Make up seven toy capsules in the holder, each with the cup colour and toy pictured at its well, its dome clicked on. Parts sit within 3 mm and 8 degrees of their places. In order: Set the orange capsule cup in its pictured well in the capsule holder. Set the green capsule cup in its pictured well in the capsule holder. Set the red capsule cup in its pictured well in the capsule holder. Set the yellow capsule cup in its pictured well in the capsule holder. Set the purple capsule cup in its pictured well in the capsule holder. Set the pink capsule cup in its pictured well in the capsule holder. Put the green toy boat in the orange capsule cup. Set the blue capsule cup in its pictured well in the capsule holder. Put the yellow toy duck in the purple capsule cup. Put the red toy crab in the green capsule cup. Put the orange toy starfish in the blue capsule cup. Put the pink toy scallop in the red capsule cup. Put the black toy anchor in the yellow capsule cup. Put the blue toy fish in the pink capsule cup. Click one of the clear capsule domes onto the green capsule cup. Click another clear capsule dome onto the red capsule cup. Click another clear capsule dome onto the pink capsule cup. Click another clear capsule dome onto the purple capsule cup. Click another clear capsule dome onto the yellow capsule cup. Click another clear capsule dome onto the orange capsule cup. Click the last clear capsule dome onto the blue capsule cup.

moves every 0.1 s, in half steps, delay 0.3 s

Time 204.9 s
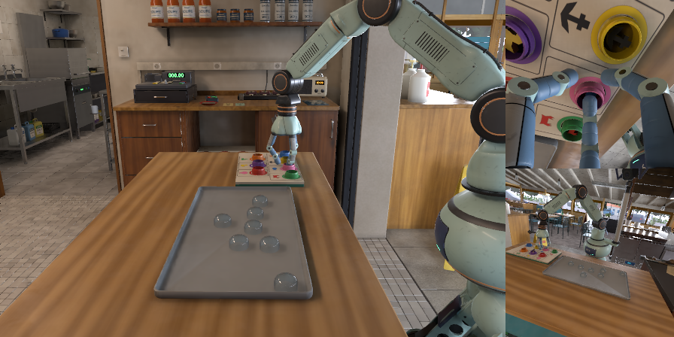C517 R524585548500600500599500485030t500477647i520511647m480512646e578472503

R504480490m498501500
R508490480
R506498486
hold
hold
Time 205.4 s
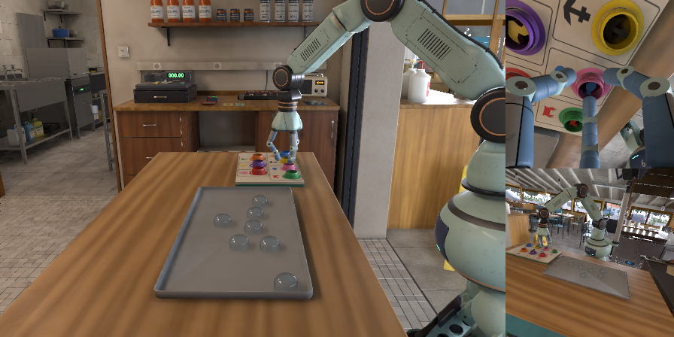C517 R525581546500600500599500484036t500474647i522513647m478513647e580469500

R500500500
R500496498t500494500i505503500m495503500
R498484492500498500500t500492500i507504500m493504500
R492472478500492500500
R479470442500476500500t500497500
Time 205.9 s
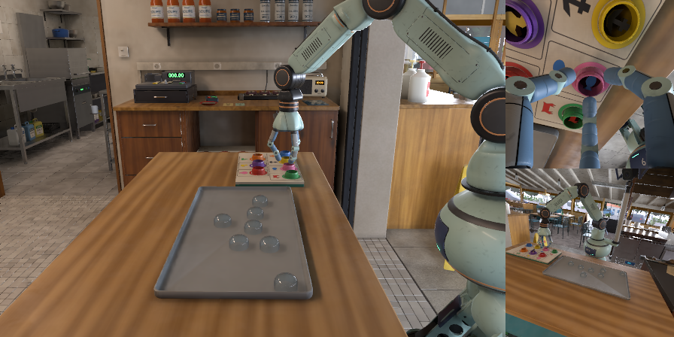C517 R525581545500600500599500484038t500473647i523514647m477513647e580468500

R468474407500458500500
R462486385500444500500
R458496379500438500500
R458500381500438500500
R458500379500438498500
